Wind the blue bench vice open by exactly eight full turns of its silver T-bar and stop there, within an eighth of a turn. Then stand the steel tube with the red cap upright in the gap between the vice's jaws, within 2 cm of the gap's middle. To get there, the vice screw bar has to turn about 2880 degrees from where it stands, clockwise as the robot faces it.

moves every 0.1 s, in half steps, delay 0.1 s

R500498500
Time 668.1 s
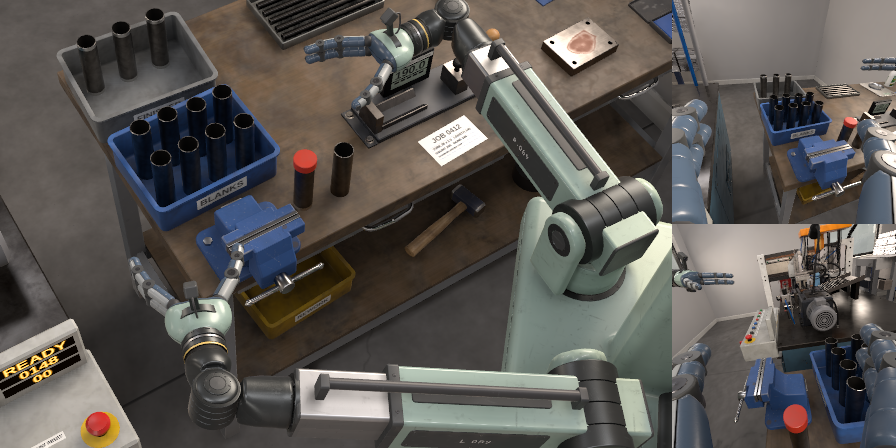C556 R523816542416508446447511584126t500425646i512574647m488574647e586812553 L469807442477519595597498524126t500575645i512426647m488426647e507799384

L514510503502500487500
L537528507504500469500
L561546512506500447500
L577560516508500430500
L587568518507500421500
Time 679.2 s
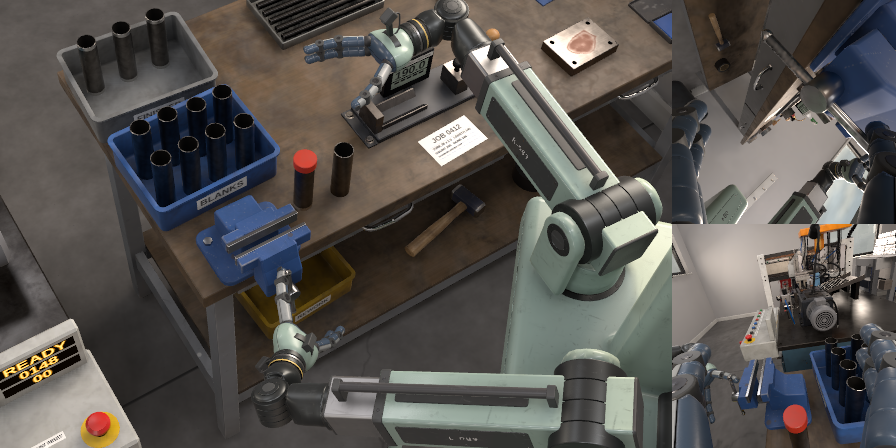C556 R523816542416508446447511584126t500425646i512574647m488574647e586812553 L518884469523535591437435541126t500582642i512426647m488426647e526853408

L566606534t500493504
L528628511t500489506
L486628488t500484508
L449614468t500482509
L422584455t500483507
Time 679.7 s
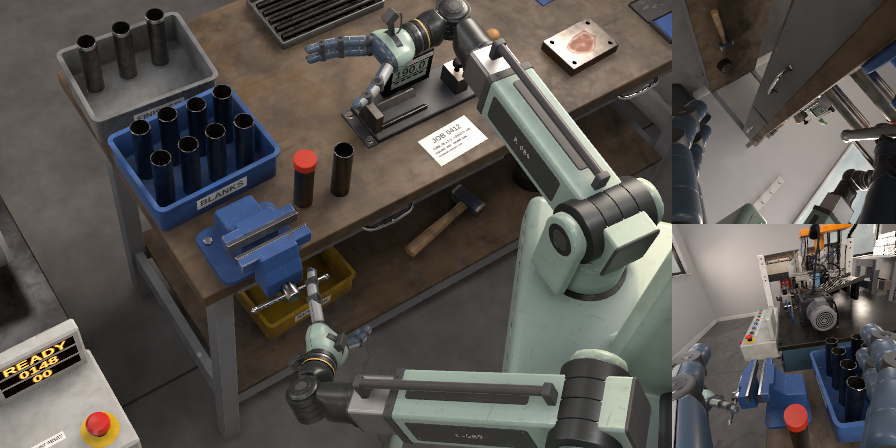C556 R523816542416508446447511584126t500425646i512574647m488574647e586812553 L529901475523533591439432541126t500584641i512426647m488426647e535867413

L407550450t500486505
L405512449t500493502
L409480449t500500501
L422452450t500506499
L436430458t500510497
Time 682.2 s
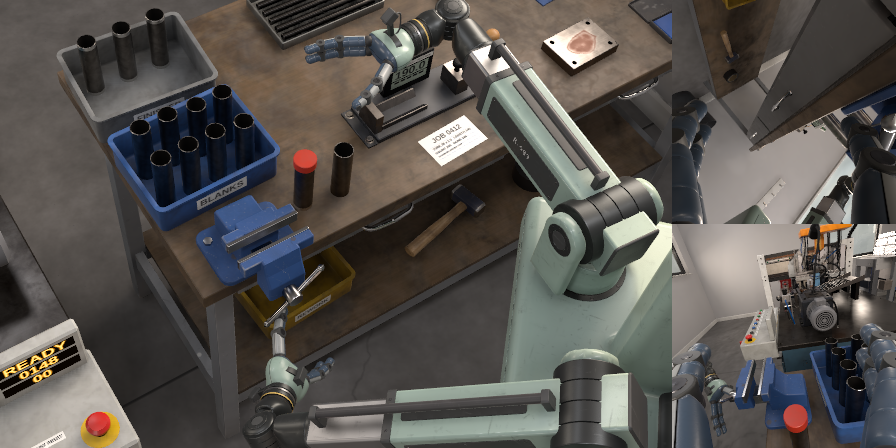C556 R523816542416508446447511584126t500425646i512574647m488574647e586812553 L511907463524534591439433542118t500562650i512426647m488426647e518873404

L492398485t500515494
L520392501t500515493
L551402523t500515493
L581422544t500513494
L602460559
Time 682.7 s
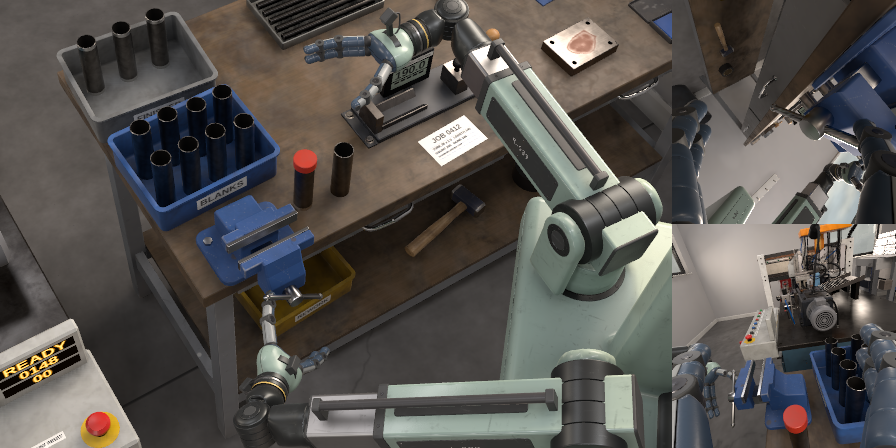C556 R523816542416508446447511584126t500425646i512574647m488574647e586812553 L510889461524535591437434542126t500574646i512426647m488426647e519857402

L613504564
L603542557
L583570545t500496502
L557570530t500492505
L532552516t500488506
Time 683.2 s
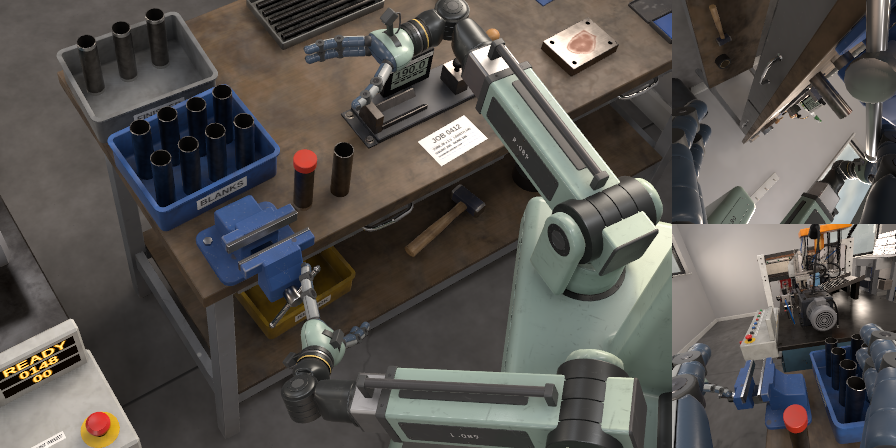C556 R523816542416508446447511584126t500425646i512574647m488574647e586812553 L529888472523534591437434540126t500588639i512426647m488426647e536856410

Lt500486507
Lt500486506
Lt500489505
L501502498
hold
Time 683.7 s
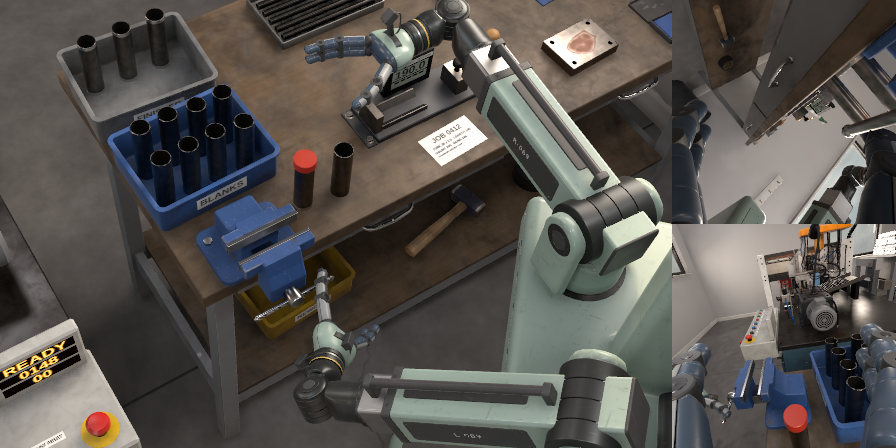C556 R523816542416508446447511584126t500425646i512574647m488574647e586812553 L533895474523534591438433541126t500575645i512426647m488426647e539861412

hold
hold
L498506499t500498501
L497532496t500499501
L490562493t500499500
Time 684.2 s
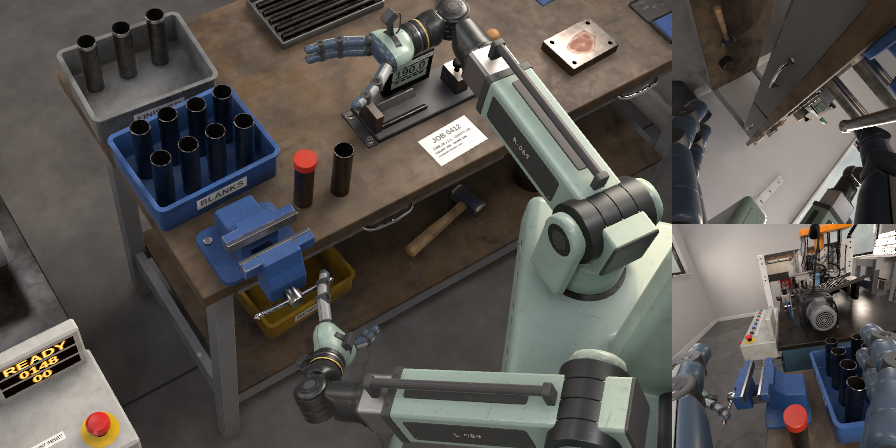C556 R523816542416508446447511584126t500425646i512574647m488574647e586812553 L533895474524534591438433541126t500572647i512426647m488426647e539861412

L469584481t500498500
L446590469
L423574458t500499500
L408550451
L404520451t500502500
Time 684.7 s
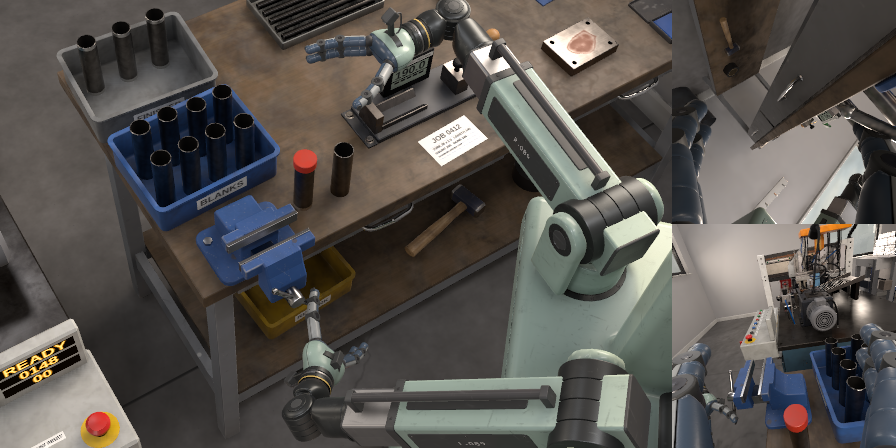C556 R523816542416508446447511584126t500425646i512574647m488574647e586812553 L527908470524534591439432541126t500571647i512426647m488426647e532873409

L405490449t500504499
L416460452t500506498
L430436457t500508497
L451414465t500509496
L472400475t500509496
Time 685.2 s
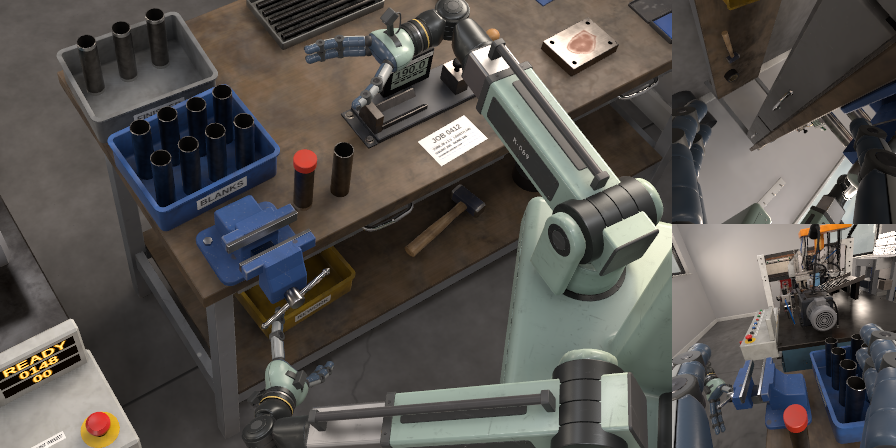C556 R523816542416508446447511584126t500425646i512574647m488574647e586812553 L511907461524535591438433542126t500570648i512426647m488426647e518873402

L503392490t500509495
L531390509
L563406531t500509496
L587432549
L606470561
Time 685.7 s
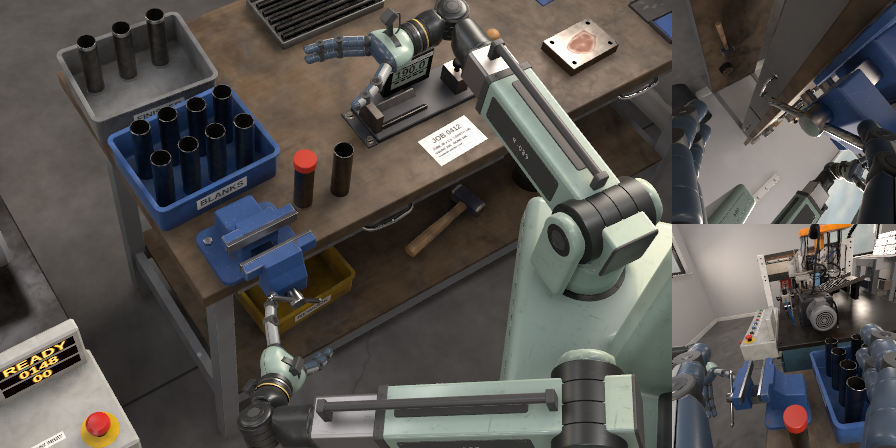C556 R523816542416508446447511584126t500425646i512574647m488574647e586812553 L512888460524535591437434542126t500576645i512426647m488426647e520856401

L613514564
L600562556t500498501
L575598542t500494503
L536622518t500490505
L495630496t500485508
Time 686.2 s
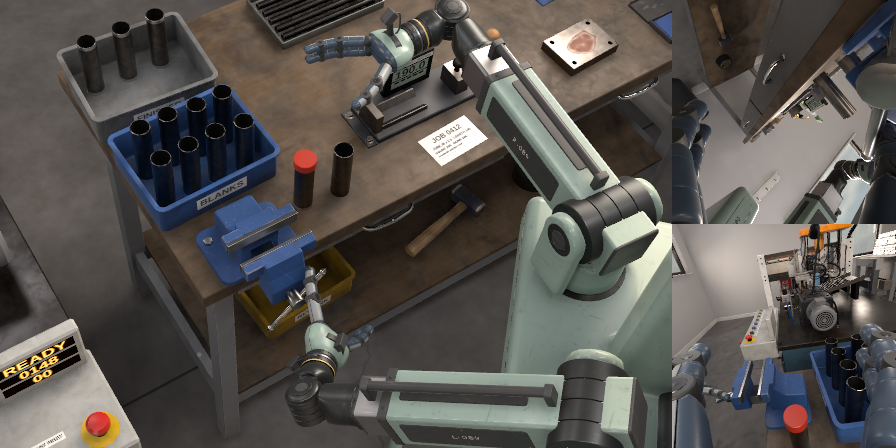C556 R523816542416508446447511584126t500425646i512574647m488574647e586812553 L530890471523533591437433540126t500588639i512426647m488426647e537858409

L458616473t500482509
L427592458t500482508
L411558450t500485506
L403526448t500491503
L408490448t500498501
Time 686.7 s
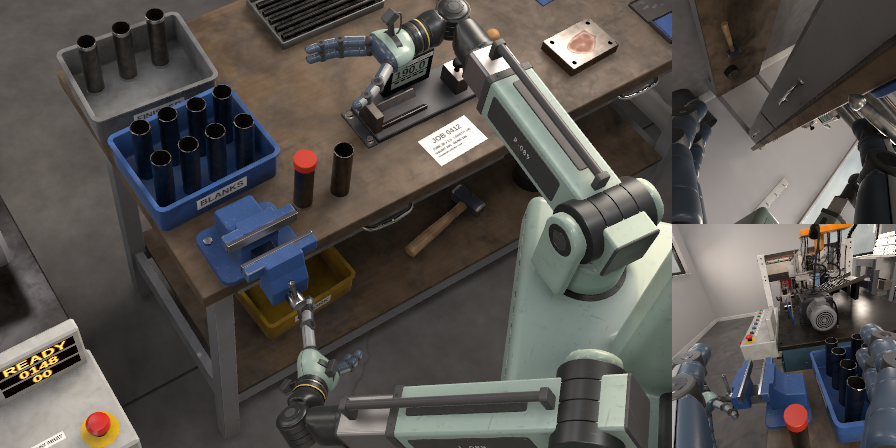C556 R523816542416508446447511584126t500425646i512574647m488574647e586812553 L524910467523534591439432541125t500568648i512426647m488426647e530875407

L417462450t500504499
L433436456t500508497
L451418465t500511496
L476402477t500514495
L500394491t500516494
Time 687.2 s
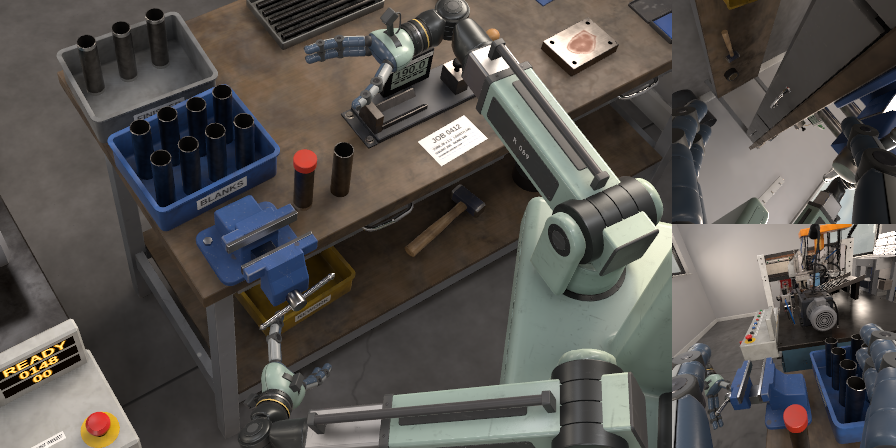C556 R523816542416508446447511584126t500425646i512574647m488574647e586812553 L510903458524535591438433542119t500563650i512426647m488426647e517870400

L533396510t500515494
L561408530t500514494
L590438549t500510495
L608470562
L610520563t500502499
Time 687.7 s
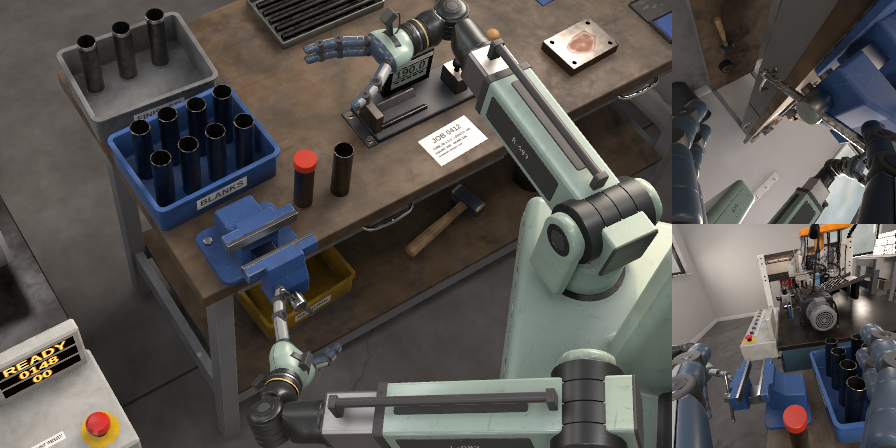C556 R523816542416508446447511584126t500425646i512574647m488574647e586812553 L516885461523535591437434541126t500580643i512426647m488426647e525854402

L601564557t500498501
L571602537t500494503
L537626516t500489506
L493628492t500485508
L456618472t500482509
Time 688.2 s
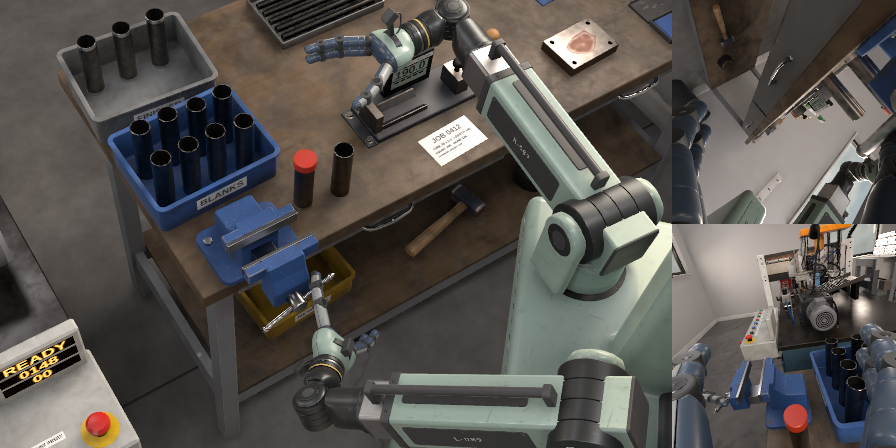C556 R523816542416508446447511584126t500425646i512574647m488574647e586812553 L533895471523533591438433540126t500589638i512426647m488426647e539862409

L425590457t500482509
L409560449t500485507
L405522449t500490504
L409492449t500497501
L423468453t500503499
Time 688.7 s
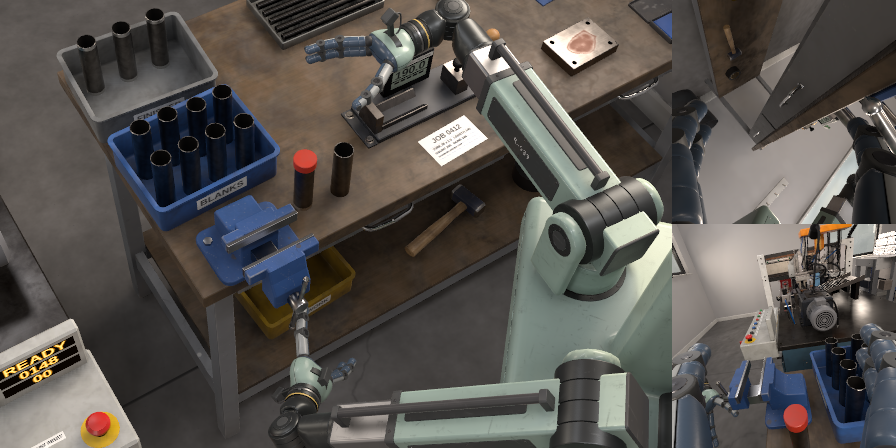C556 R523816542416508446447511584126t500425646i512574647m488574647e586812553 L521910464524534591439432541122t500565649i512426647m488426647e527875404

L435456459t500508497
L454454471t500511496
L469458478t500513495
L482472487t500513495
Lt500511495
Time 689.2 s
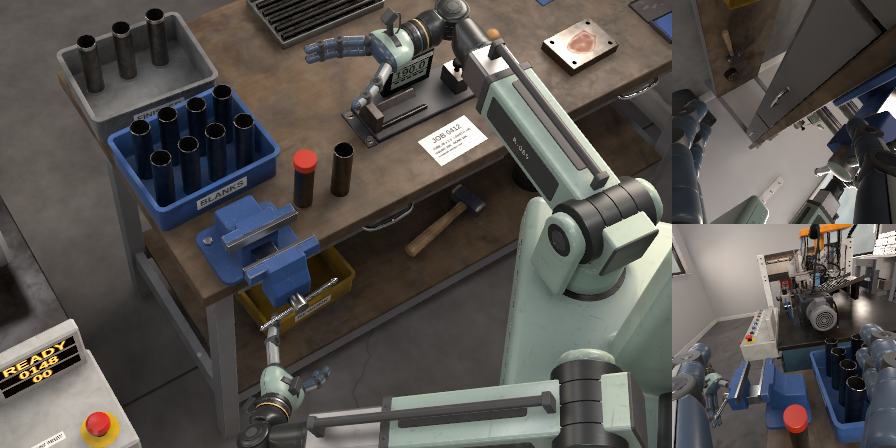C556 R523816542416508446447511584126t500425646i512574647m488574647e586812553 L510903457524535591438433541125t500568648i512426647m488426647e517870399

Lt500508496
Lt500506497
Lt500504498
L500498500t500502499
hold
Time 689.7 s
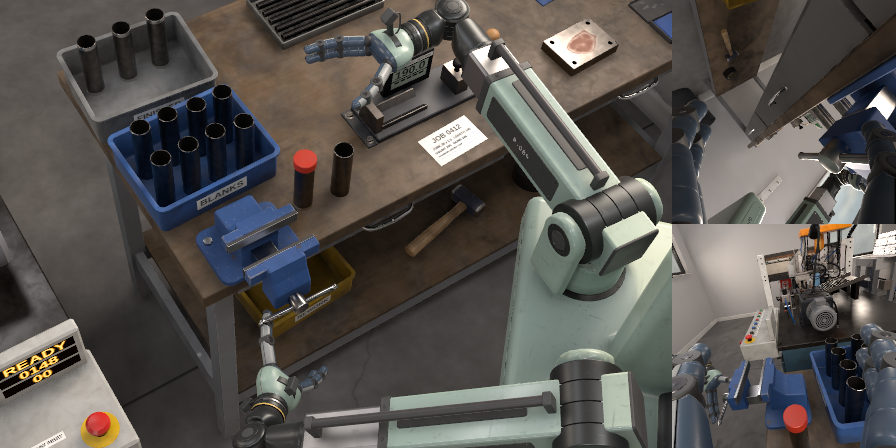C556 R523816542416508446447511584126t500425646i512574647m488574647e586812553 L509902456524534591438434541126t500579644i512426647m488426647e516868398

R499502497501500498500t500505500i500494500m500494500 L502500496t500500501
R493520492507502490500t500512500i500488500m500488500 L513510486t500499501
R485542486517502479500i500489500m500489500 L528520471t500498501
R476570477528504465500t500510499i500490499m500490499 L543518454t500497501
R468590471536504453500t500507500i500489500m500489500 L551504442t500497501
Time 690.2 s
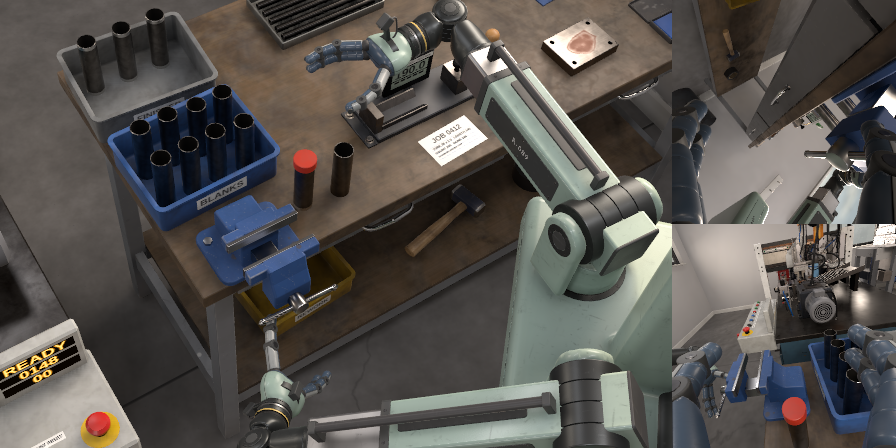C556 R522821541417516447448510585109t500436646i512562647m488562647e585812552 L511903453523534591438434541126t500577645i512426647m488426647e518870397

R465604467542504447500t500506500i500489500m500489500 L547470445
R463610466544504446500t500506500i500488500m500488500 L536436453
R465606467543504448500t500506500i500489500m500489500 L527412462
R468594471539502452500t500507500i500490500m500490500 L523400467
R474578476529502463500t500508500i500495500m500495500 L519398469
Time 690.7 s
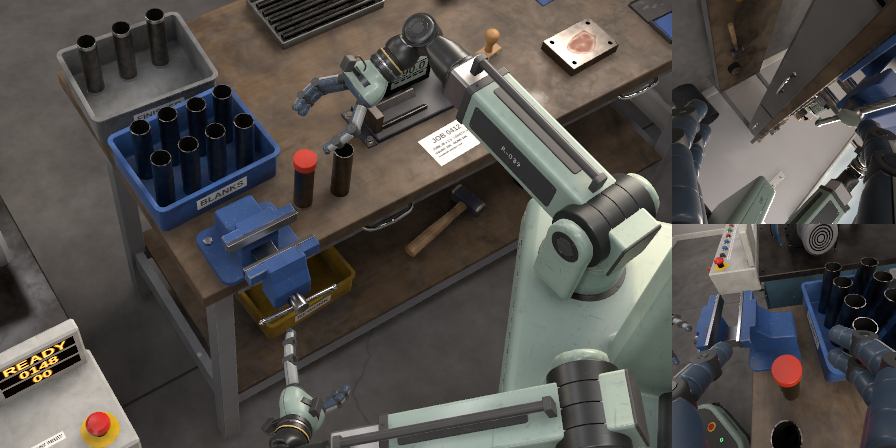C556 R515842534428556459452503588083t500446646i512546647m488546647e576810541 L519895444523535591438434541126t500575645i512426647m488426647e527863389

R478560480519502474500t500509500i500496500m500496500 L519400471
R486538488512502486500t500506500i500500499m500500499 L517412475
R492520494t500505500i500493499m500493499 L512428479
Rt500501500i500499500m500499500 L509452487
Ri500499500m500499500
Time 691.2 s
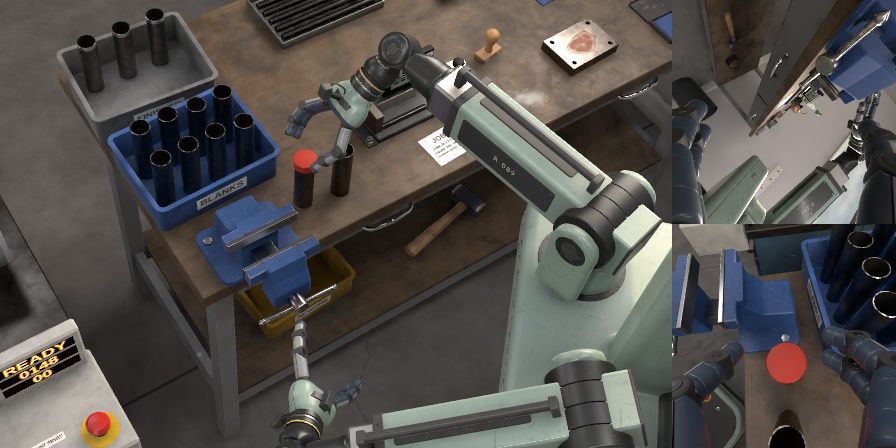C556 R512853532437570467454500589067t500455646i512539646m488539646e568811534 L523877439523535591438434541126t500575645i512426647m488426647e532848385

R501500498t500502500i500502501m500502501
hold
Ri500501500m500501500
hold
R500502500
R502524501
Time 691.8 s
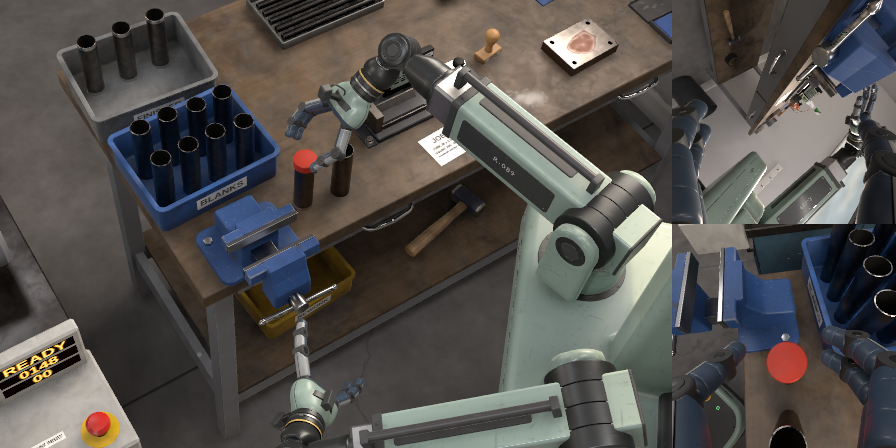C556 R512853531437571467454500589066t500457646i512541647m488541647e568811534 L523875438524534591438434541126t500575645i512426647m488426647e532845384

R502550501t500505500i500495500m500495500
R503572504
R505584504t500505500i500495500m500495500
R505580504t500505500i500495500m500495500
R505566503t500502500i500499500m500499500
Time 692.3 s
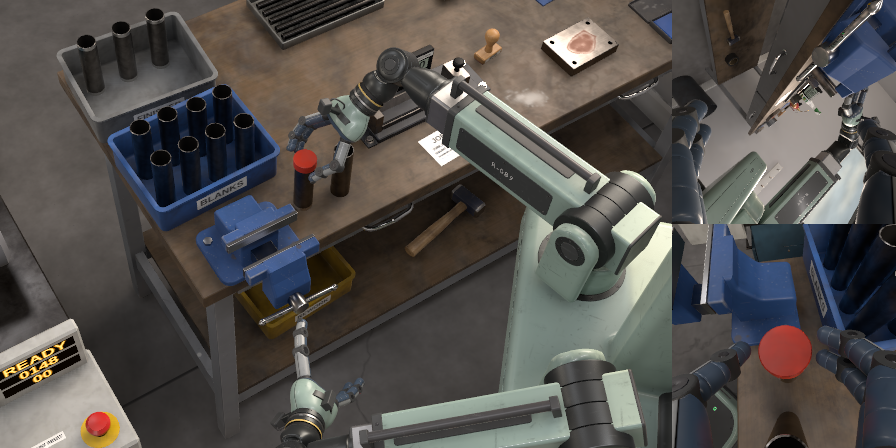C556 R512864532437570467454500589057t500462646i512536647m488536647e568819534 L523875438524534591438434541126t500575645i512426647m488426647e532845384

R504542502t500505499i500496500m500496500
Rt500503500
R500508500t500507498i500495499m500495499
Rt500504500i500496500m500496500
Rt500505500i500495500m500495500
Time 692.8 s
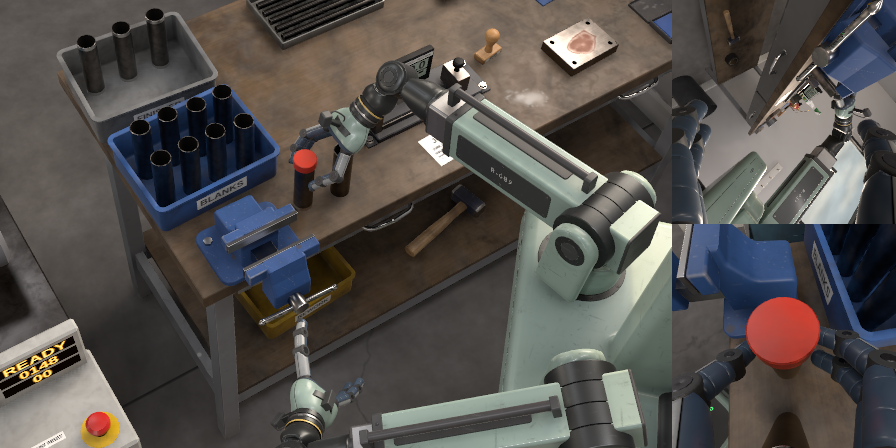C556 R513872532437570467454500589045t500469645i512531646m488531646e568826535 L523875438524534591438434541126t500575645i512426647m488426647e532845384

Rt500504501
Rt500504500i500496500m500496500
Rt500505500i500495500m500495500
Rt500505500
Rt500499500i500496500m500501500
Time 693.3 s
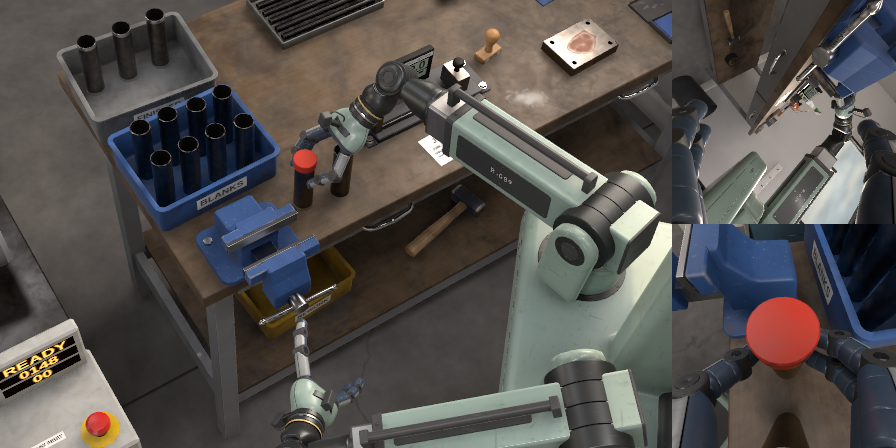C556 R513872532437571467454500589034t500474646i512525647m488526647e568826534 L523875438524534591438434541126t500575645i512426647m488426647e532845384

Rt500504499i500498499m500497499
Rt500511497i500493498m500492498
Rt500518494i500489497m500487497
Ri500487497m500487497
Rt500517494i500486496m500486496
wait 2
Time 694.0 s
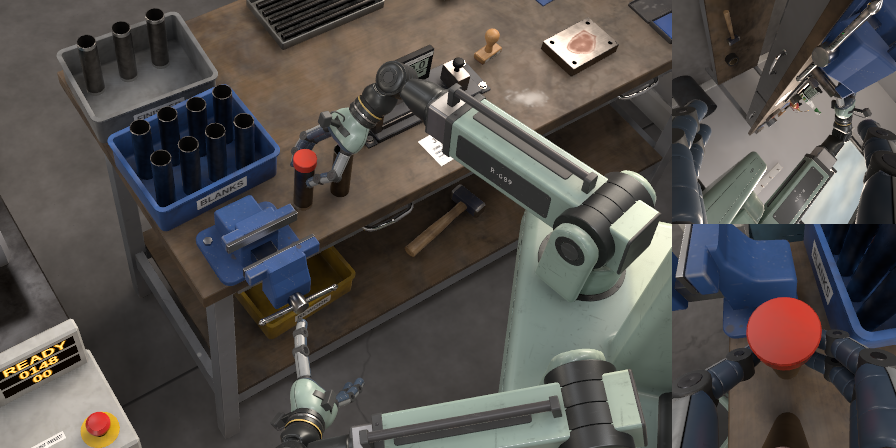C556 R513872532437571467454500589031t500476645i512524646m488525646e568826534 L523875438524534591438434541126t500575645i512426647m488426647e532845384

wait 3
R500496500
hold
hold
R500478500
R498458499500498500500
R499428497501492498500
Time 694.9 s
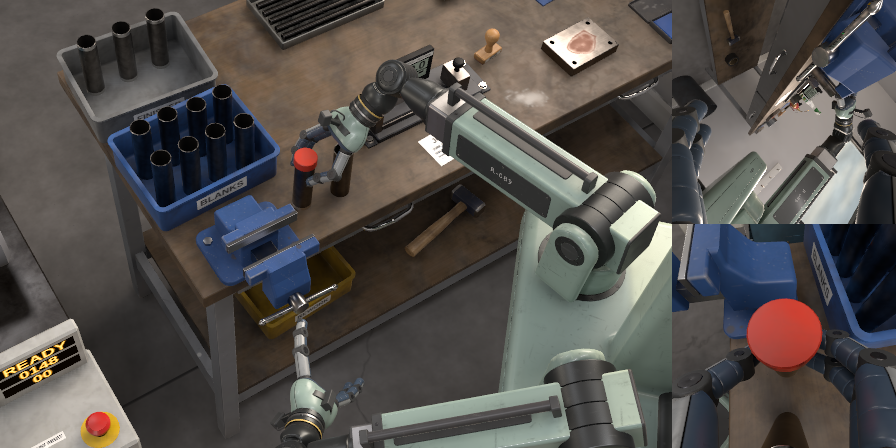C556 R513870532437571467454500589031t500476645i512524646m488525646e568825534 L523875438524534591438434541126t500575645i512426647m488426647e532845384

R497404496502486496500
R495386491502478496500
R493380483502474496500
R488382470502472496500
R485392459501474498500
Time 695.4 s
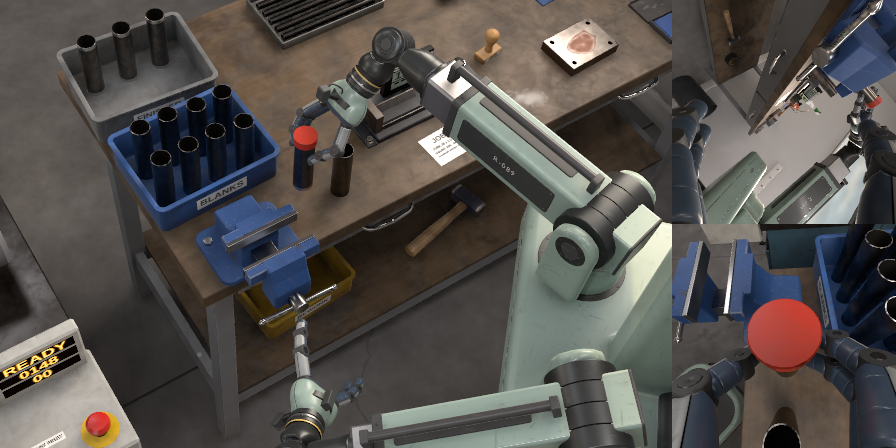C556 R512851531443572461444500583031t500476645i512524646m488525646e565811537 L523875438524534591438434541126t500575645i512426647m488426647e532845384

R482412451501476498500
R482432451501480498500
R485458462
hold
hold
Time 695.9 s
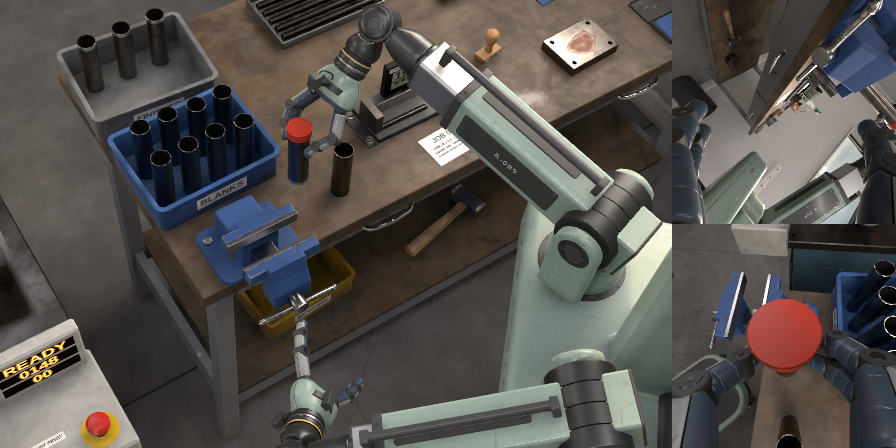C556 R509836522450574454433500574031t500476645i512524646m488525646e558797534 L523875438524534591438434541126t500575645i512426647m488426647e532845384

hold
hold
R494496477
R484498452
R474498425
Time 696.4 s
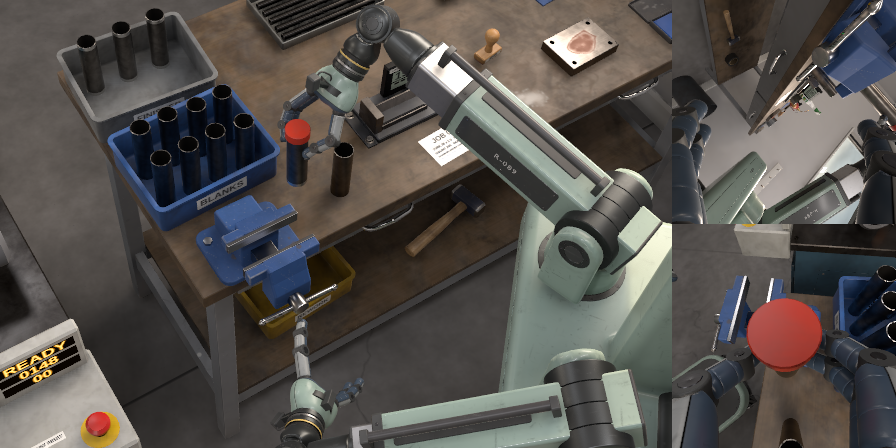C556 R508836520450574454432500574031t500476645i512524646m488525646e557796533 L523875438524534591438434541126t500575645i512426647m488426647e532845384

R467498408
R466498401
R466496401501500498500
R469498405
R470500412
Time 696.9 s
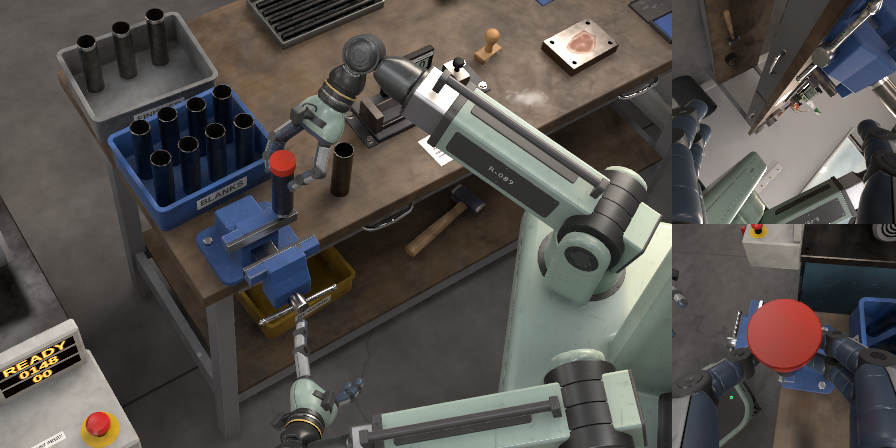C556 R502836502451574454432500574031t500476645i512524646m488525646e554796519 L523875438524534591438434541126t500575645i512426647m488426647e532845384

R476506430
R484514452
R491524473
R497534487
R500544496
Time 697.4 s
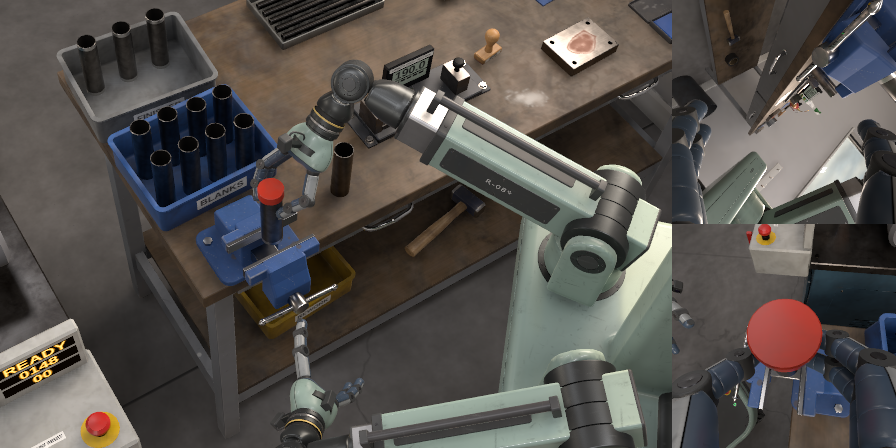C556 R498839490451574454432501574031t500476645i512524646m488525646e550798508 L523875438524534591438434541126t500575645i512426647m488426647e532845384

R501552498
R500556500
R500554500
R500548500
R502542501
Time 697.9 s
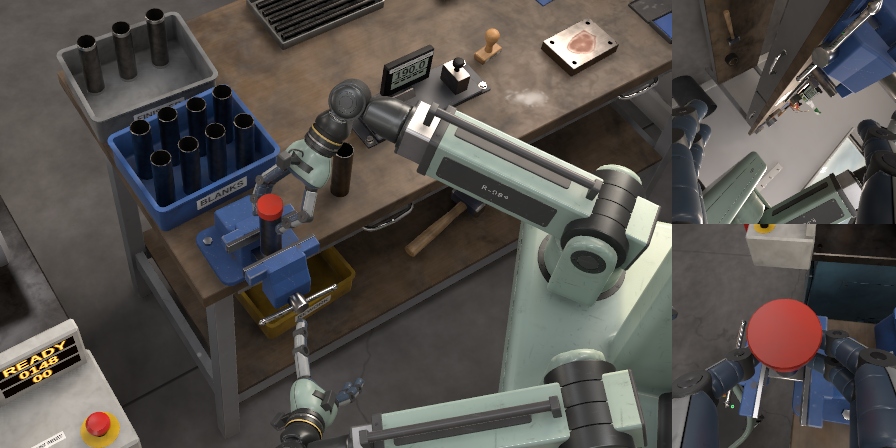C556 R498849490451574454432501574031t500476645i512524646m488525646e551806508 L523875438524534591438434541126t500575645i512426647m488426647e532845384

R502534501
R502528501
R500518500
hold
hold
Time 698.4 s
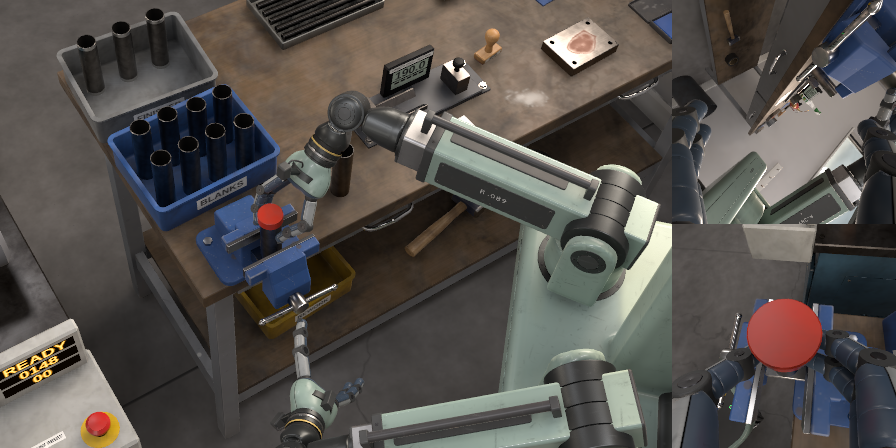C556 R498856490451574454432501574031t500476645i512524646m488525646e551812508 L523875438524534591438434541126t500575645i512426647m488426647e532845384

hold
R500500500t500513496i500489497m500490498
Rt500504499i500496499m500497499
Rt500499500i500501500m500501500
Rt500497500i500503500m500503500
Rt500495500i500505500m500505500
Rt500489500i500511500m500511500
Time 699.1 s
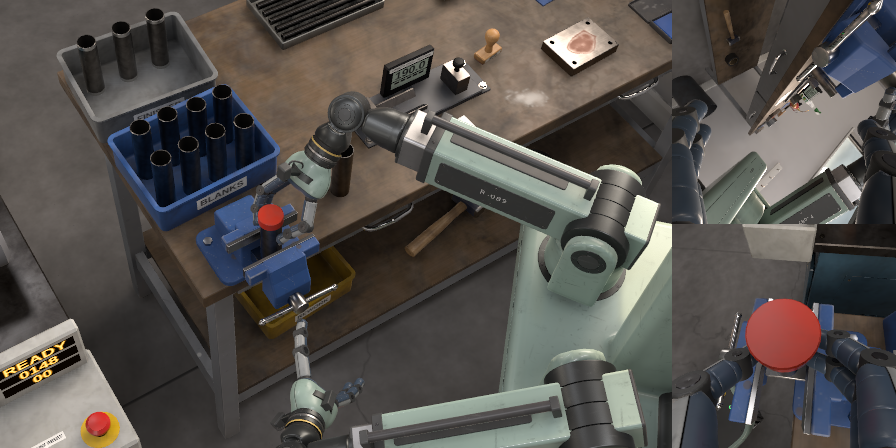C556 R498856490451574454432500574035t500474645i512526647m488526646e551812508 L523875438524534591438434541126t500575645i512426647m488426647e532845384

Ri500509500m500508500
Rt500494500i500506500m500505500
Ri500502500
hold
R502496501t500494500i500506500m500506500
R507484508t500482500i500518500m500518500
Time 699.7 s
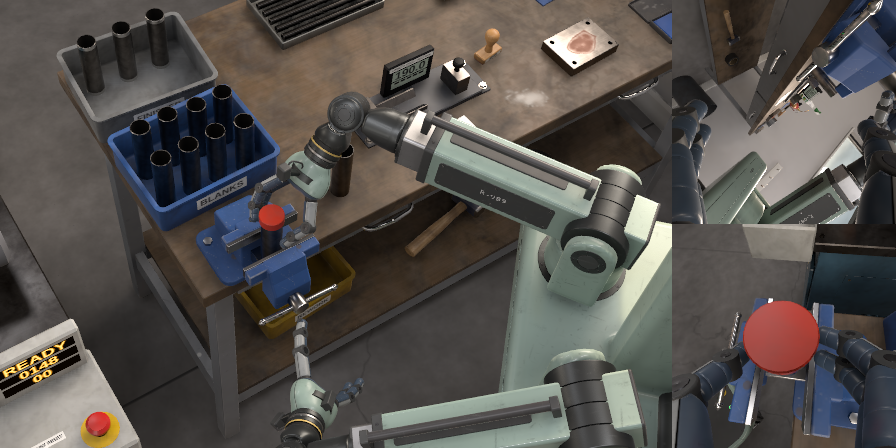C556 R498856490451574454432501574054t500464645i512535647m488535646e551812508 L523875438524534591438434541126t500575645i512426647m488426647e532845384

R515470514t500470500i500528500m500528500
R526448524t500469501i500534500m500534500
R536430531t500478500
R540416537t500490500i500513499
R541410538t500494498
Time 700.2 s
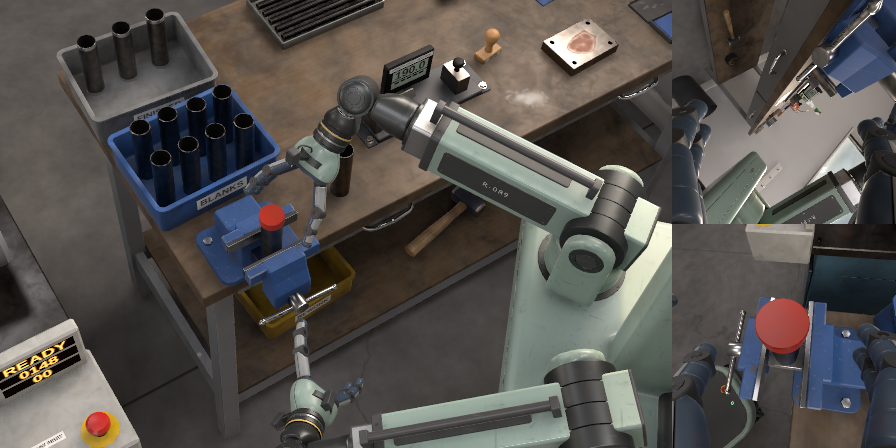C556 R502848494451574455432500574126t500428646i512573647m488573647e554807510 L523875438524534591438434541126t500575645i512426647m488426647e532845384

R539412535t500497499
R532418529t500498499
R526432524
R520446519
R514466513
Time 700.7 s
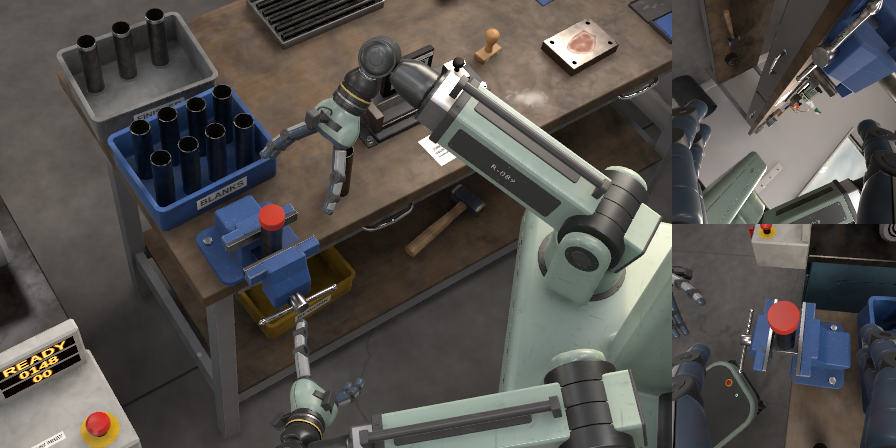C556 R509832500451574454432500574126t500425645i512574647m488574647e559794515 L523875438524534591438434541126t500575645i512426647m488426647e532845384

hold
R504492502
R500496500
hold
hold
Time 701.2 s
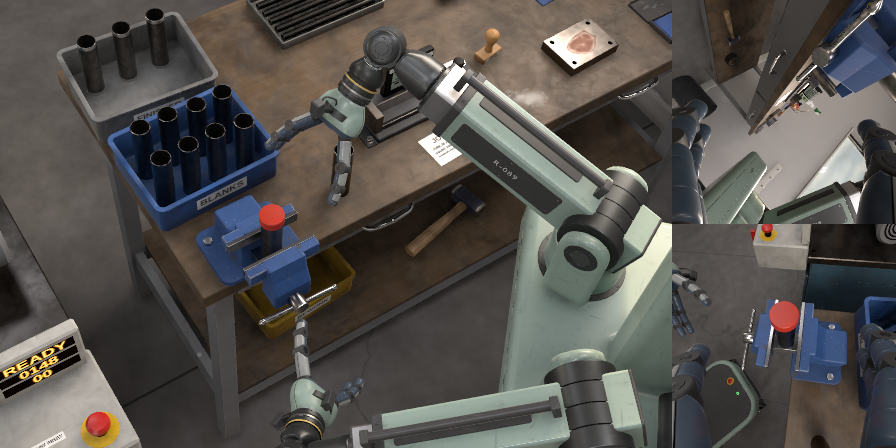C556 R511829501451574454432501574126t500425645i512574647m488574647e560791516 L523875438524534591438434541126t500575645i512426647m488426647e532845384

hold
hold
hold
hold
hold
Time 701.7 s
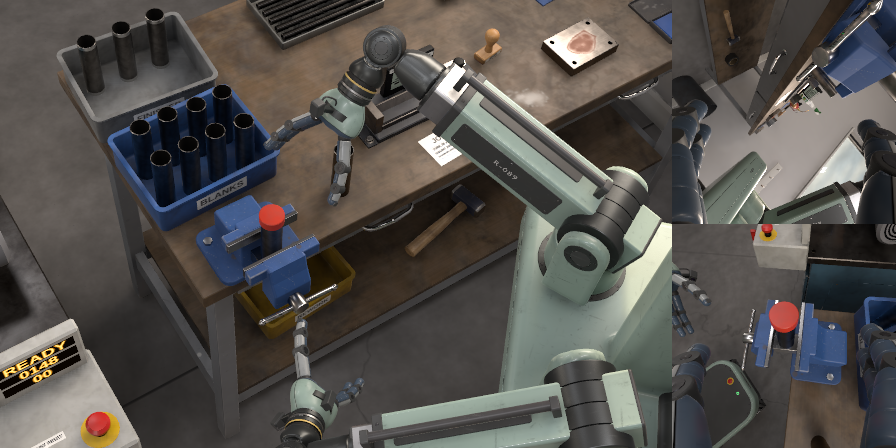C556 R510829501451574454432501574126t500425645i512574647m488574647e560791516 L523875438524534591438434541126t500575645i512426647m488426647e532845384

done
